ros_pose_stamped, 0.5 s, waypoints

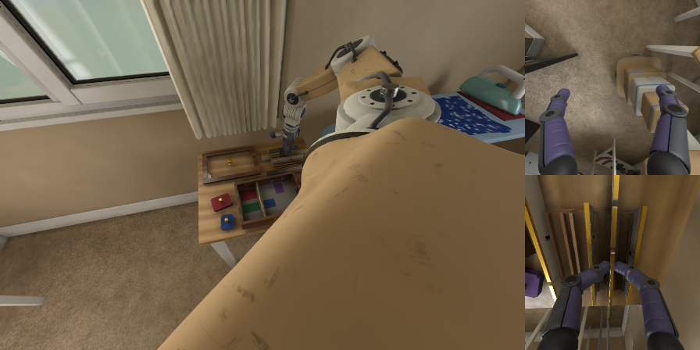R 272 -625 42, 5 -5 -100, 70 -71 7, 3, tips 0 -10 146, 0 9 147. L 330 290 320, 0 0 -100, 0 -100 0, 126, tips 0 75 146, 0 -74 147. Base. Head -58 54. Camera 56 -64 655, 31 -50 -81, -85 -53 0
right_pose: {position: {x: 0.2717, y: -0.6246, z: 0.0419}, orientation: {x: 0.924, y: 0.380, z: 0.015, w: 0.032}}
right_gripper: {position: 0.0029}
right_thumb: {thumb_x: 0.0000, thumb_y: -0.0105, thumb_z: 0.1464}
right_index: {index_x: 0.0000, index_y: 0.0090, index_z: 0.1468}
left_pose: {position: {x: 0.3296, y: 0.2897, z: 0.3204}, orientation: {x: -1.000, y: 0.000, z: 0.001, w: 0.000}}
left_gripper: {position: 0.1261}
left_thumb: {thumb_x: 0.0000, thumb_y: 0.0746, thumb_z: 0.1460}
left_index: {index_x: 0.0000, index_y: -0.0740, index_z: 0.1466}
base: {forward: 0.0000, left: 0.0000, turn_left: 0.000}
head: {pan: -1.012, tilt: 0.937}

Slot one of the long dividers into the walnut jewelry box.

right_pose: {position: {x: 0.2712, y: -0.6226, z: 0.0852}, orientation: {x: 0.924, y: 0.380, z: 0.015, w: 0.032}}
right_gripper: {position: 0.0000}
right_thumb: {thumb_x: 0.0000, thumb_y: 0.0115, thumb_z: 0.1339}
right_index: {index_x: 0.0000, index_y: -0.0226, index_z: 0.1272}
left_pose: {position: {x: 0.3297, y: 0.2897, z: 0.3204}, orientation: {x: -1.000, y: 0.000, z: 0.000, w: 0.000}}
head: {pan: -1.011, tilt: 0.937}
